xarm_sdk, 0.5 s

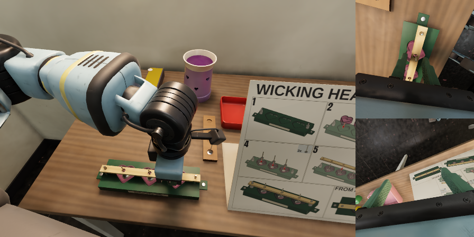R 302 -407 309, 0 0 -100, 0 100 0, 110. L 383 81 59, 1 0 -100, -98 -17 -1, 32. Base. Head 16 48. Camera 211 22 453, 64 18 -74, 27 -96 0
right.set_servo_cartesian([301.8, -407.0, 309.5, 180.0, 0.1, 180.0])
right.set_gripper_position(850)
left.set_servo_cartesian([382.6, 81.1, 59.3, -179.4, -0.2, -80.1])
left.set_gripper_position(250)
base.move(0.0, 0.0, 0.0)
head.move(15.9, 48.0)

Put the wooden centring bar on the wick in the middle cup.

right.set_servo_cartesian([301.6, -407.1, 309.6, 180.0, 0.1, 180.0])
left.set_servo_cartesian([374.0, 79.4, 168.3, -179.5, -0.3, -80.1])
left.set_gripper_position(564)
base.move(0.2, 0.0, 0.0)
